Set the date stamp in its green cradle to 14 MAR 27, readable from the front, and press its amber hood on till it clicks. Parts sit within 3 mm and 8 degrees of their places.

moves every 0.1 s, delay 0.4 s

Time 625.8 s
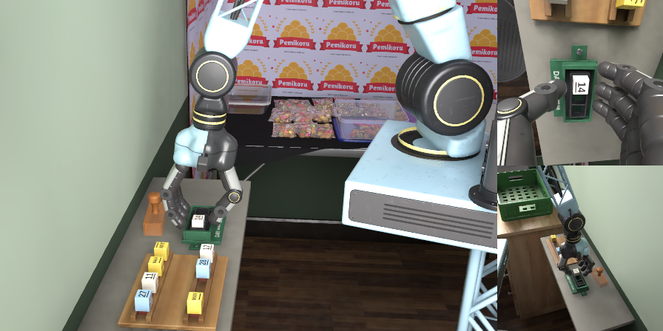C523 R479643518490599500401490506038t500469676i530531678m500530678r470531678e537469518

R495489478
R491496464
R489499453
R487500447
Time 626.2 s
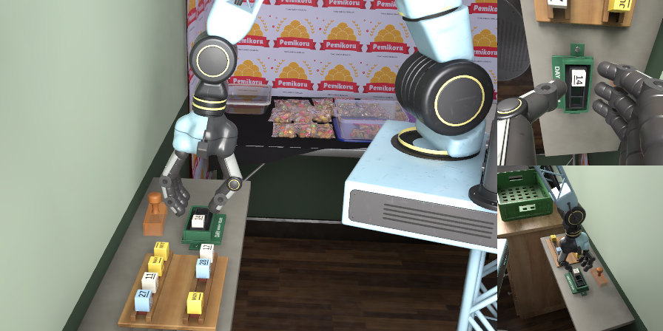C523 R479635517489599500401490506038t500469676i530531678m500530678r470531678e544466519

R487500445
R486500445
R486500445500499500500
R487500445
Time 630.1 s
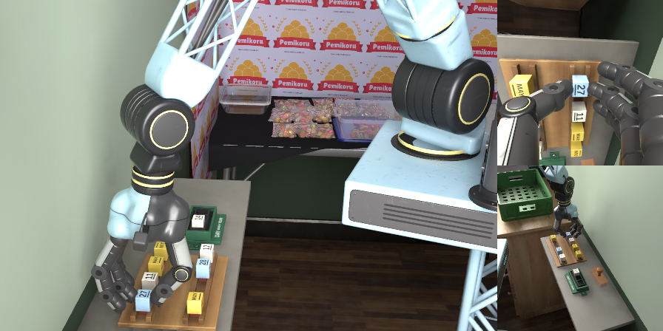C523 R463644453489599501401489505017t500479677i530531678m500519679r470531678e532480482

R501480501
R501474503
R502477510
R504486520
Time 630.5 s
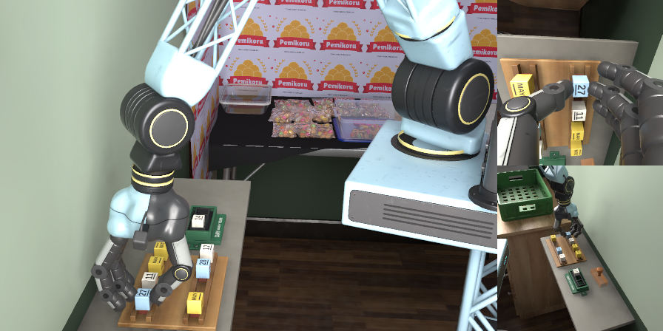C523 R463643453489599501401489505016t500480676i530531678m500519679r470531678e532480482

R507494535
R511498547
R513500555
R513500557
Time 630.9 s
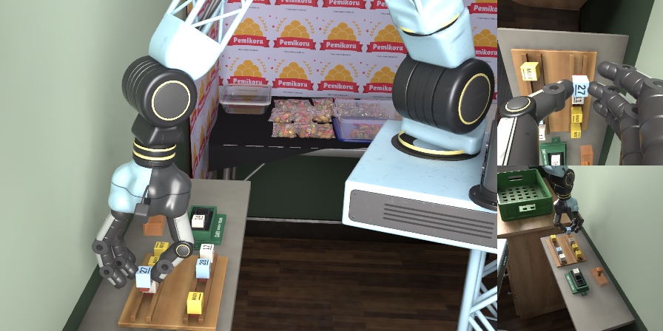C523 R464634456489599500401489505016t500480676i530531678m500519679r470531678e537475487

R513500557
R513500557
R513500558
R513500558
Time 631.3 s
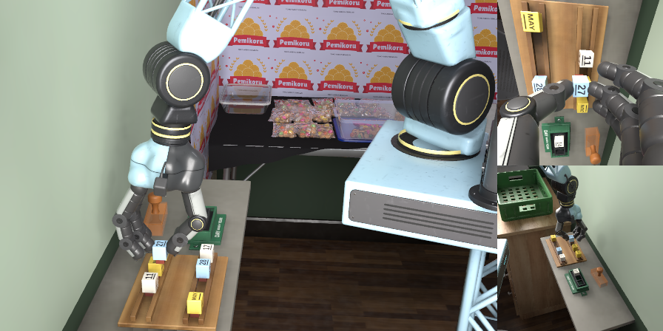C523 R468633476489599500401489505016t500480676i530531678m500519679r470531678e540471497

R512500557
R512500556
R512500554
R512501550
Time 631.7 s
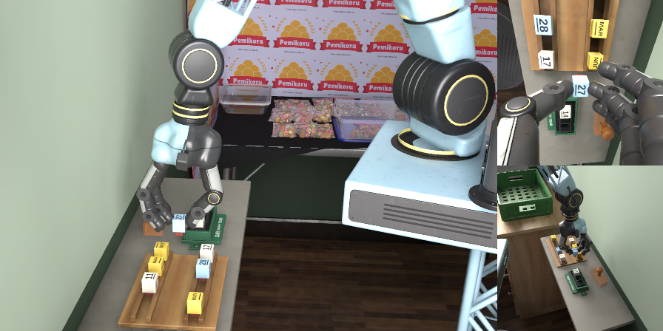C523 R473633500489599500401489505016t500480676i530531678m500519679r470531678e544467509

R508504538
R505507524
R502509510
R501508503
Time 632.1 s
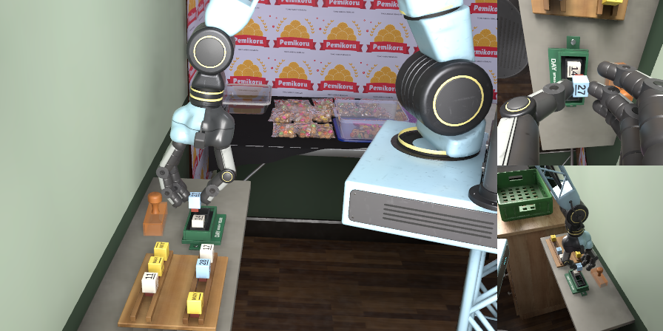C523 R478633523489599500401489505016t500480676i530531678m500519679r470531678e546465520

R500505500
hold
hold
hold
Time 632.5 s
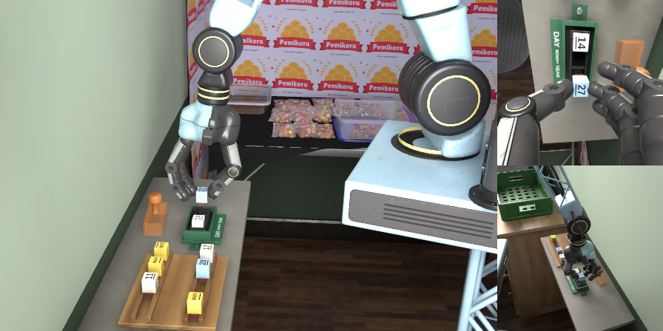C523 R480636532489599500401489505016t500480676i530531678m500519679r470531678e545466526

R500501500
R500503500
R500505499
R499506499
R499506499501501500500
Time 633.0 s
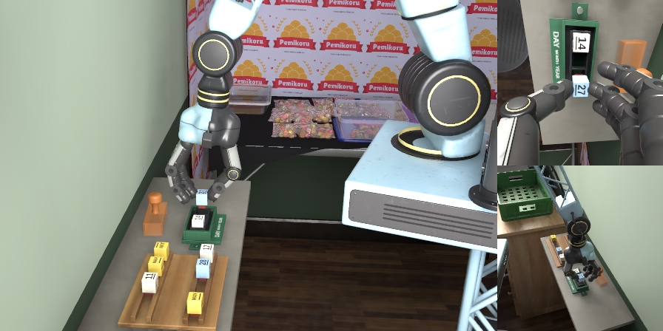C523 R480637532489599500401489505016t500480676i530531678m500519679r470531678e544466526

R500505500
R500505500
R500505501
R500505501
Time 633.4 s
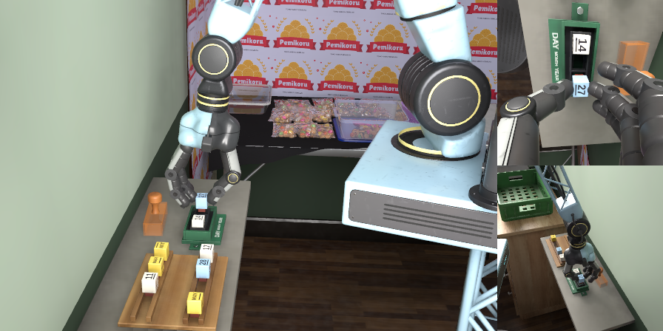C523 R480639532489599501401489505016t500480676i530531678m500519679r470531678e541467525

R501505500
R501505500
hold
R500501500
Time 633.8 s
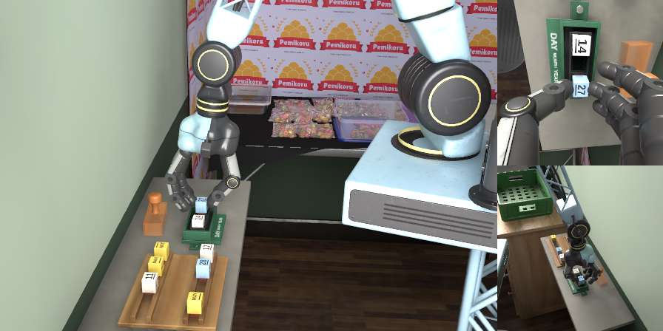C523 R480641532489599501401489506016t500480676i530531678m500519679r470531678e539468525

hold
hold
Rt500490500m500510500
Rt500485499m500509499
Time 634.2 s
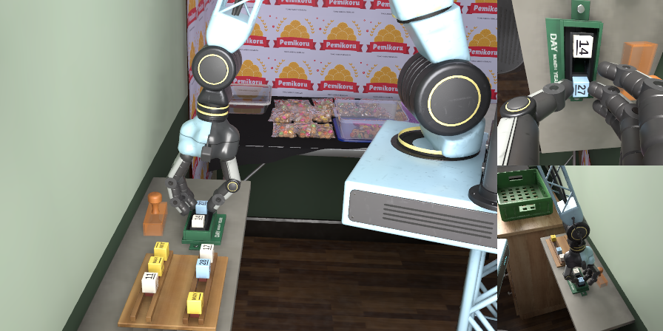C523 R480643532489599501401489506016t500480676i530531678m500519679r470531678e537469525

Rt500487498
Rt500485498m500508500
Rt500496500m500504500
Rt500502501m500502500
hold
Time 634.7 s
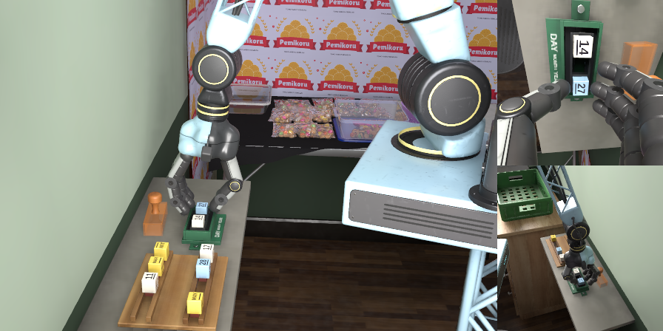C523 R480643532489599501401489506032t500471676i530531678m500526679r470531678e537469525

Rt500504501
Rt500503501
hold
Rt500501500
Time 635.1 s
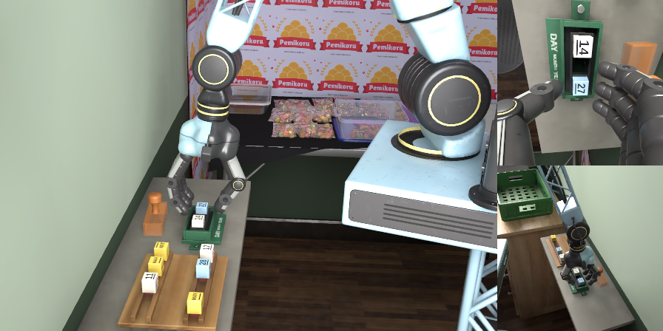C523 R480643532489599501401489506042t500466675i530531678m500531679r470531678e537469525

hold
R500499500
R500496500
R500490500
R500482500
R500477498
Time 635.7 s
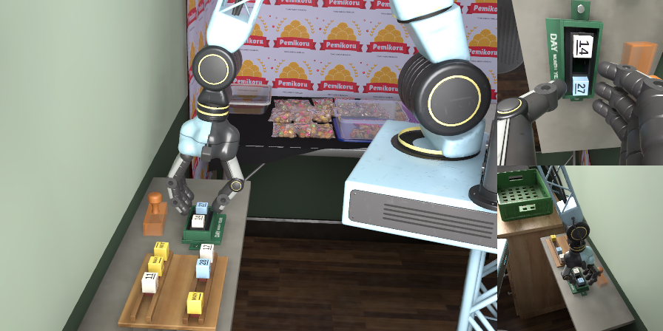C523 R480643532489599501401489506038t500469676i530531678m500531679r470531678e537469525

R497482489
R493490478500499500500
R488497464
R486499454
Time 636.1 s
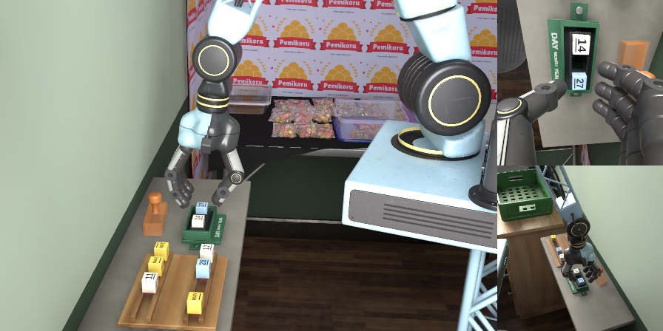C523 R480637531489599501401489506038t500469676i530531678m500531679r470531678e541467524

R485500447
R484500445499500500500
R484500445
R484500446
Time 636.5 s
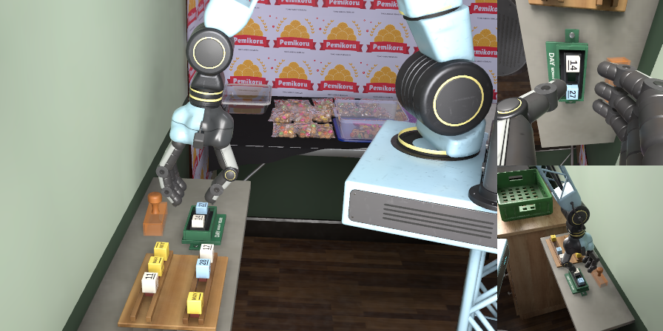C523 R477633520489599501401489505038t500469676i530531678m500531679r470531678e546465520

R484499448e492508473
R486500453499499500500e493508475
R490500465
R493501478
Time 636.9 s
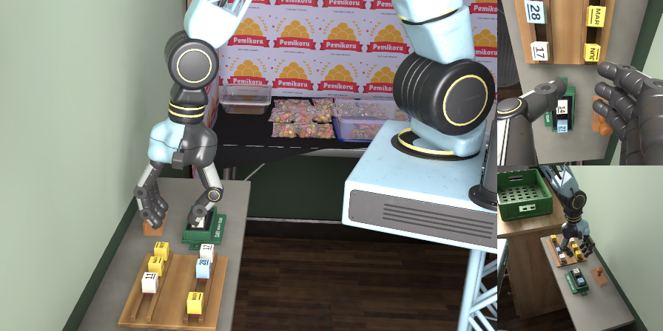C523 R470633497489599501401489505038t500469676i530531678m500531679r470531678e542468510

R496502490
R499504497
R501504500
hold
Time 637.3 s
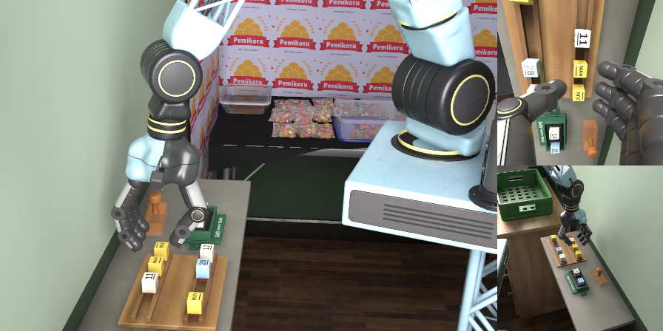C523 R465634480490599501401490504038t500469676i530531678m500531679r470531678e539471499

hold
hold
R500505501
R501511501
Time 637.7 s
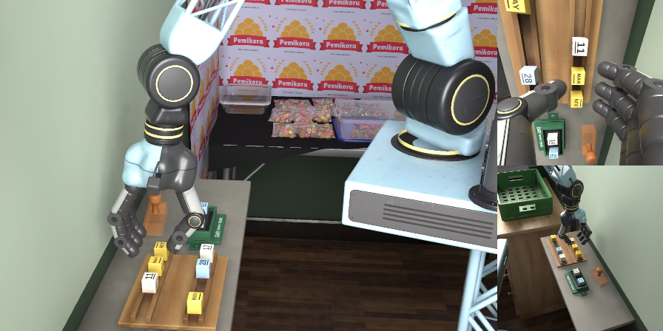C523 R464635478490599501401490504038t500469676i530531678m500531679r470531678e537472498

R501517500
R500519500
R500515500
R499509500
R500504500
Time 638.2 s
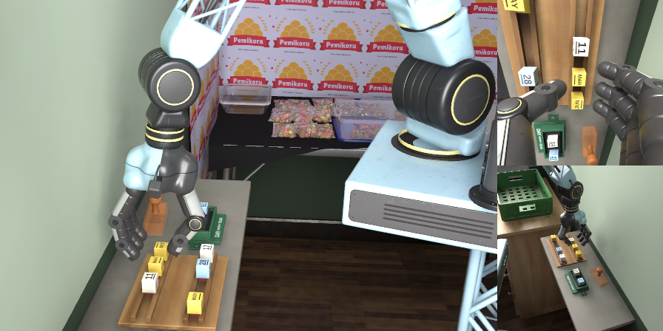C523 R464637478490599500401490504038t500469676i530531678m500531679r470531678e536473497

hold
hold
hold
Rt500512500m500490500
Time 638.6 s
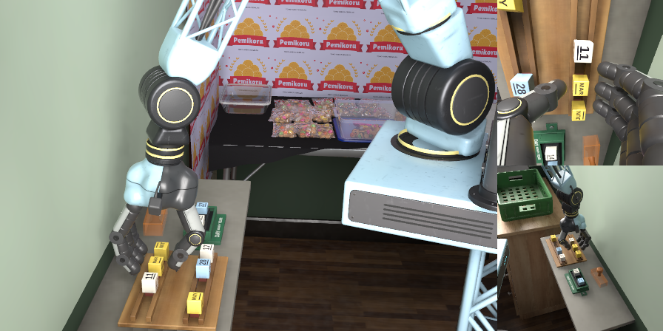C523 R464643478490599500401490504038t500469676i530531678m500531679r470531678e531476495

hold
Rm500490500
Rm500492499
Rt500503500m500492499
Rt500505499m500488497
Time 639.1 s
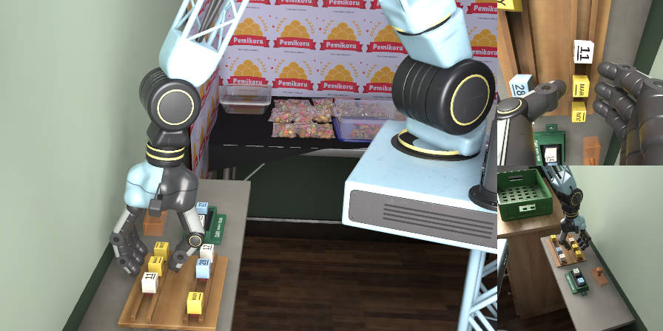C523 R464644478489599500401489504034t500471676i530531678m500529679r470531678e531476495

Rt500507499m500487497
Rt500509498m500486496
Rt500511497m500484495
Rt500512495m500484494
hold
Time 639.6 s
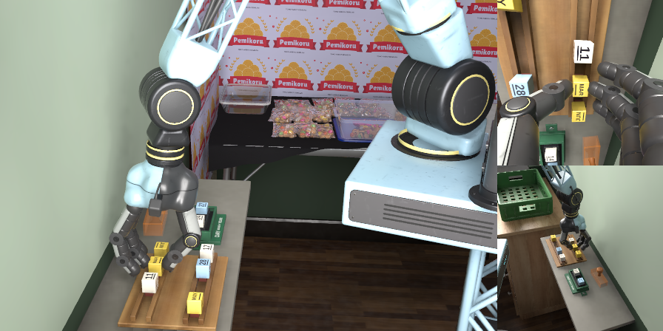C523 R464644478489599500401489504017t500479677i530531678m500520679r470531678e531476495

hold
R500496501
R500491501
R501482500
R501476501
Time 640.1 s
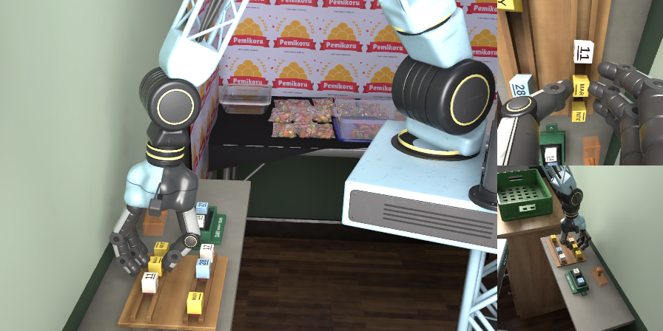C523 R464644478489599500401489504016t500480676i530531678m500520680r470531678e531476495

R502477507
R505484515
R509492527
R514497539
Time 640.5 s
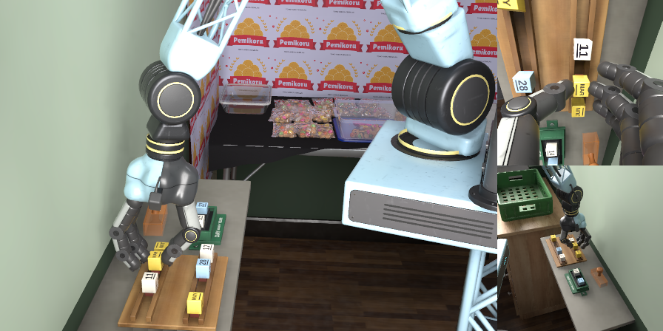C523 R465640478489599500401489504016t500481676i530531678m500520680r470531678e534474497

R517500548
R517500551
R518500552
R518500552
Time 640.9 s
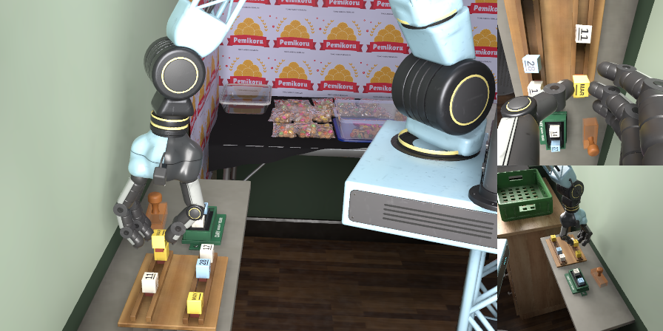C523 R466633484489599500401489504016t500481676i530531678m500520680r470531678e540470502

R517500549
R514501543
R510504530
R506508518
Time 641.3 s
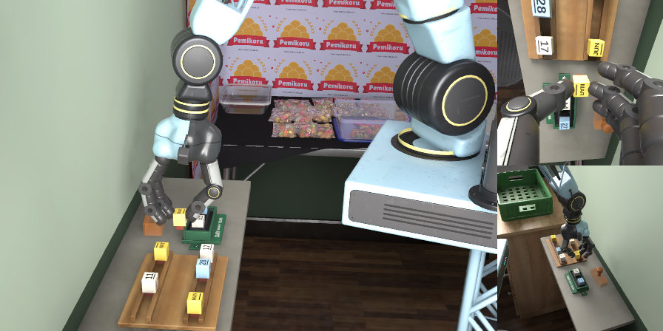C523 R473633505489599500401489504016t500481676i530531678m500520680r470531678e544467513

R503509508
R501508503
hold
R500501500
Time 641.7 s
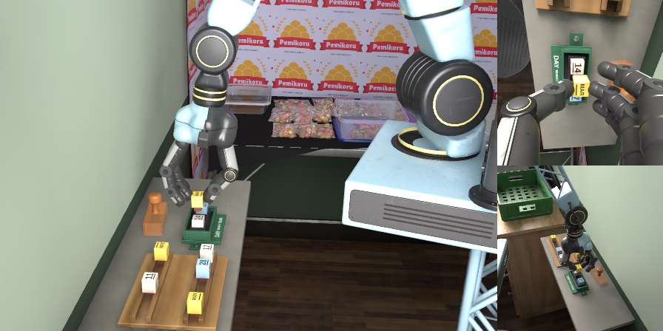C523 R479633523489599500401489504016t500481676i530531678m500520680r470531678e547465521

hold
hold
R500501500
R499503499500500501500
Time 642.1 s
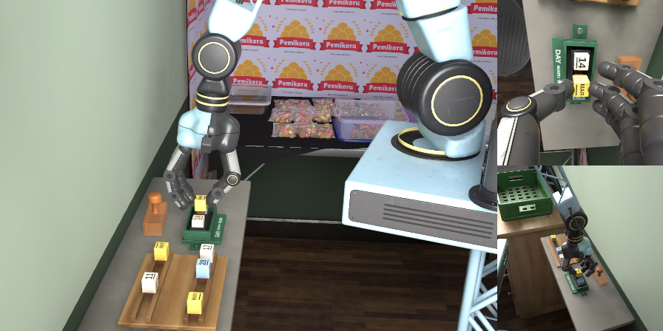C523 R480637525489599500401489504016t500481676i530531678m500520680r470531678e544466522

R499505499
R500506499500500501500
R500506500500501502500
R500506500
R500506500
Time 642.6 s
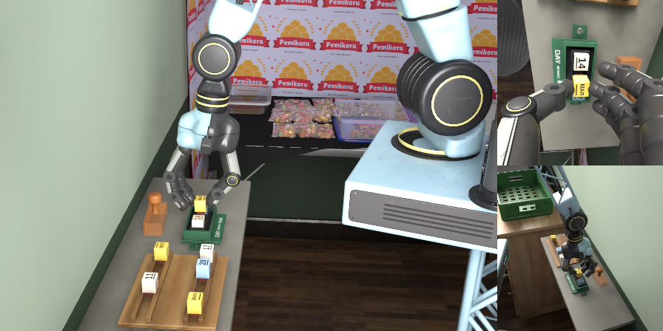C523 R480637525489599500401489504016t500481676i530531678m500520680r470531678e543466522

R500505500
R500505500
R500505500
R500505500
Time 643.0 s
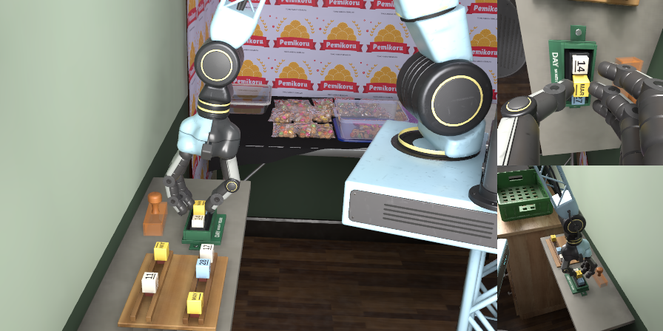C523 R480640524487599500401487505016t500481676i530531678m500520680r470531678e541467522

R500499500
hold
hold
hold
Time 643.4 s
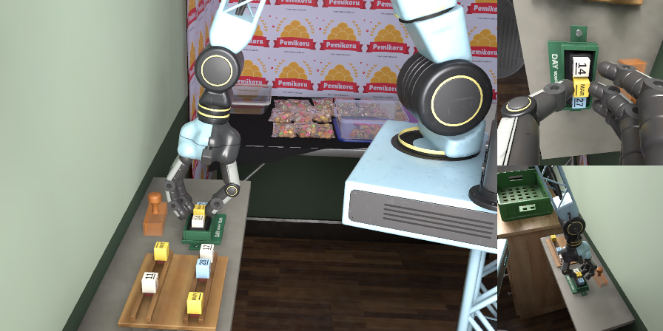C523 R480642524487599500401487505016t500481676i530531678m500520680r470531678e539468522

hold
hold
R500496500
R500494500
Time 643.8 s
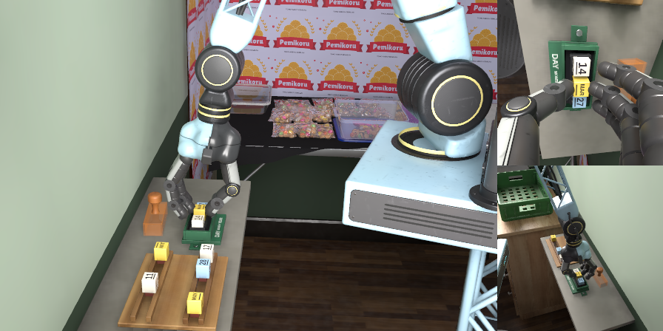C523 R480641524487599500401487505016t500481676i530531678m500520680r470531678e539468522

R500494500
hold
hold
hold
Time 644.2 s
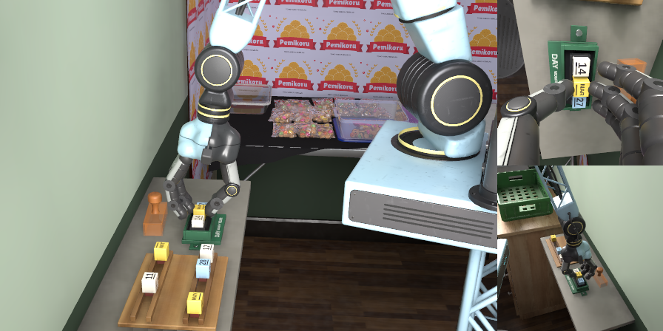C523 R480641524487599500401487505016t500481676i530531678m500520680r470531678e540468522

hold
R501500500
R501501500501501500500
R501501499502501500500
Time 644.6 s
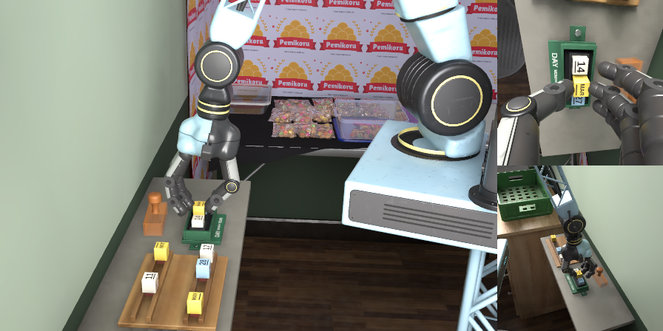C523 R479640524487599500401487505016t500481676i530531678m500520680r470531678e541467522

R500501498503501500500
R500502499502501500500
R500503500
R500504501
R500504500
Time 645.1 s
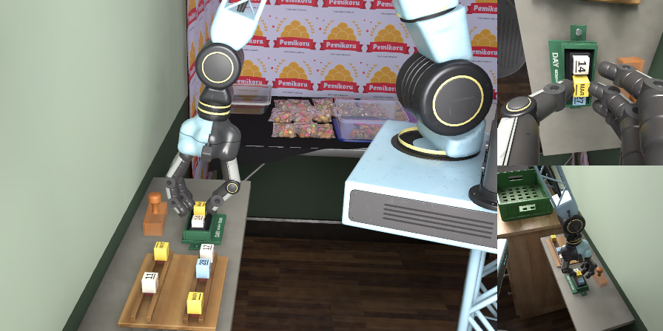C523 R480640524487599502401487506016t500481676i530531678m500520680r470531678e541467520

R500504500
R500500500
hold
hold
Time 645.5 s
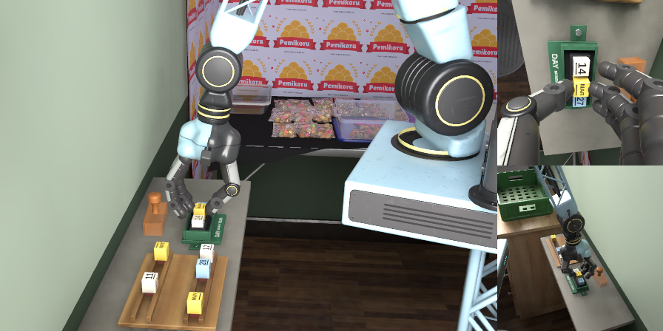C523 R480641524487599504401487506016t500481676i530531678m500520680r470531678e540468518

hold
hold
hold
R501496500
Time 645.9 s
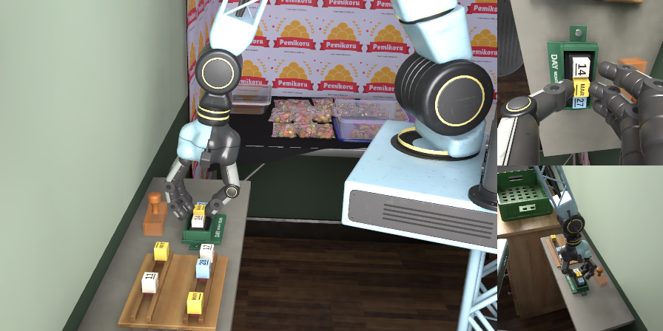C523 R480641524487599504401487506016t500481676i530531678m500520680r470531678e539468518

R501494500
R500495500
hold
hold
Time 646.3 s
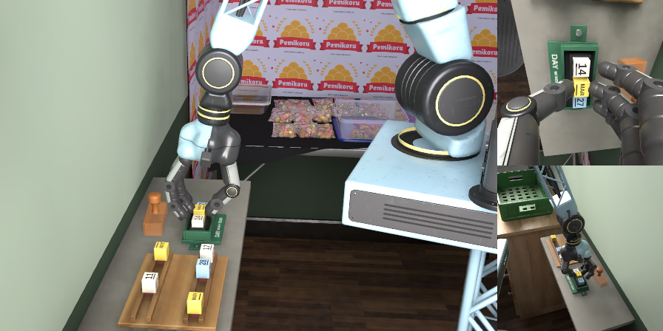C523 R480641524487599504401487506016t500481676i530531678m500520680r470531678e539468518

R501499500
hold
R500500501
R500501501
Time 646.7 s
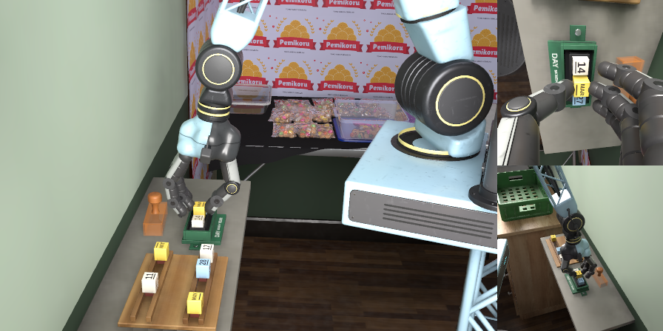C523 R480640524487599504401487506016t500481676i530531678m500520680r470531678e541467518

R500501501499500501500
R501501501
R501502501
R500503500
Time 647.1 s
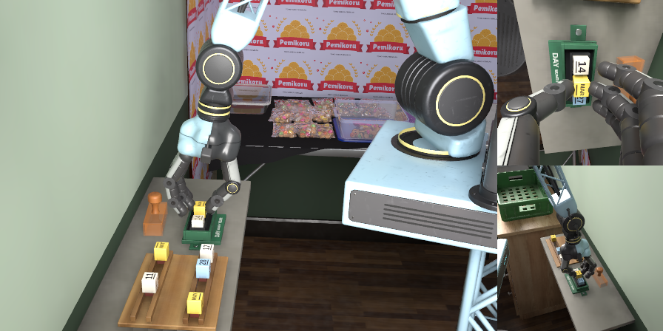C523 R480640524487599504401487506016t500481676i530531678m500520680r470531678e541467518

R500504500
R500504500
R500504500
R500503500
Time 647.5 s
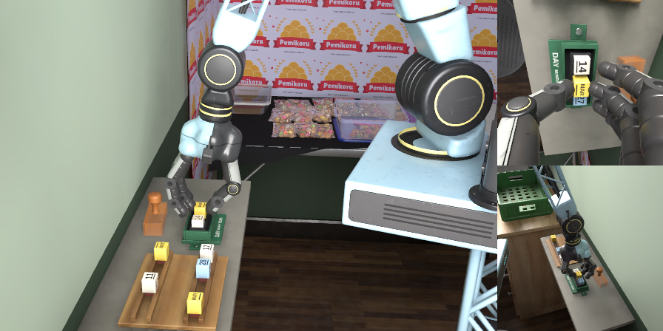C523 R480641525486599503401486507016t500481676i530531678m500520680r470531678e541467519

hold
hold
R500500500
hold
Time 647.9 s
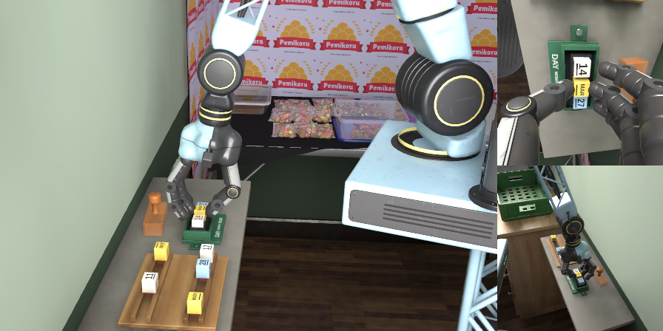C523 R480642524486599503401486507016t500481676i530531678m500520680r470531678e539468519

Rt500488500i500504500m500511500r500504500
Rt500485499m500509500
Rt500487498m500509499
Rt500483499i500501500m500510499r500501500
Rt500492500m500507499
Rt500496501m500504500
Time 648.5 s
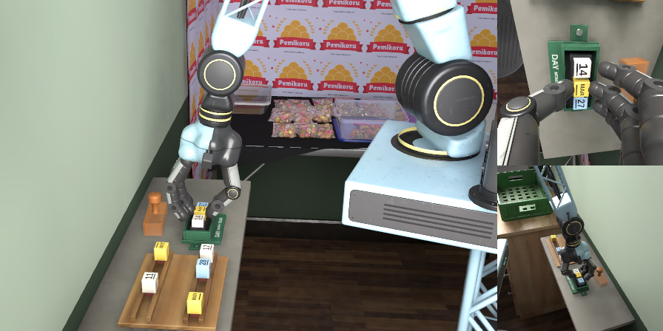C523 R480643524486599503401486507019t500479676i530532678m500521679r470532678e538468519

Rt500501501m500501500
hold
hold
hold
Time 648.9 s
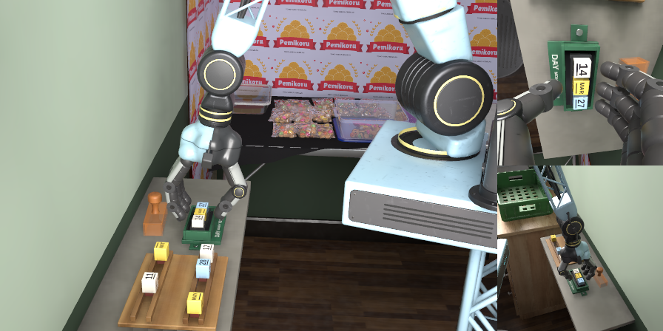C523 R480642524486599503401486507049t500462675i530535678m500534678r470535678e538468519

R500496500
R500490500
R500480500500499500500
R499473500500497500500
R495474502501490500500
R491482503502480499500
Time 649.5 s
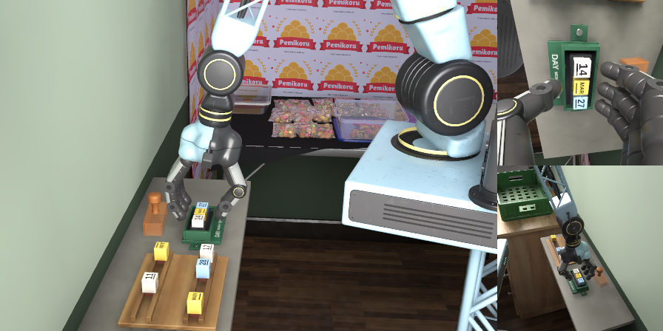C523 R480642524486599503401486507049t500463676i530535678m500535679r470535678e539468519

R485491504504469499500
R482497505505460500500
R481500505505457500500
R480500505505457501500
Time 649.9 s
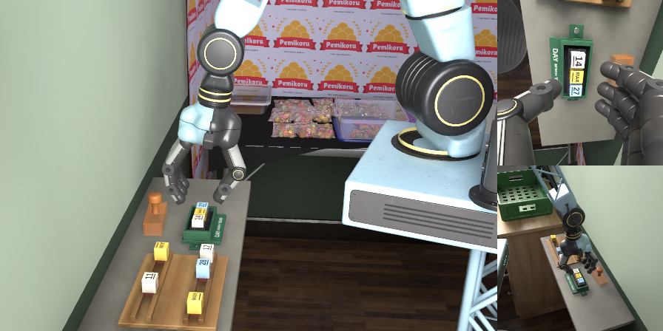C523 R479632525486599502401486500049t500463676i530535678m500535679r470535678e549464520

R481500505504458502500
R482500505503459503500
R482500506503460503500
R483500505503463504500
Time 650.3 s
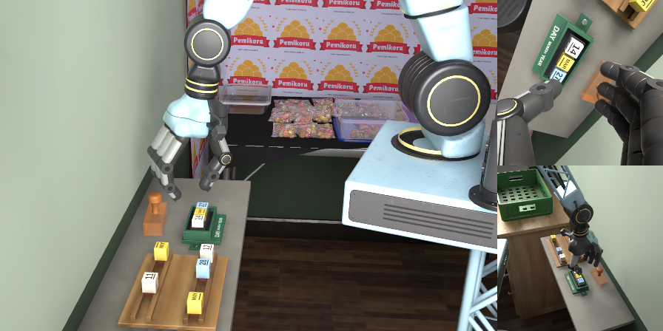C523 R472630526485599501415488449049t500463676i530535678m500535679r470535678e547465526

R485501504502465504500
R486500505501468504500
R488500504500475503500
R492501502500482502500
